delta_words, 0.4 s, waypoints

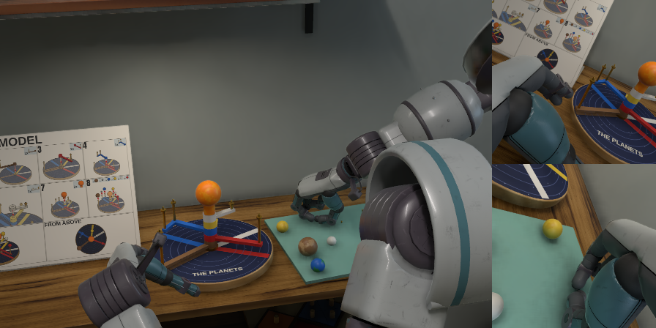R 160 745 1336, 4 97 25, -90 -7 43, 0, tips 25 42 133, 27 70 134, 8 50 80. L -164 654 978, 52 61 60, 72 5 -69, 119, tips 21 14 152, 30 -130 154, 6 -130 155. Base. Camera 757, -1 40 92, 100 2 0

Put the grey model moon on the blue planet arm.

R left 9 away 42 tipaway 0t499500499i500500500m500500501 L right 0t500500500i500500500m500500500 B500500500
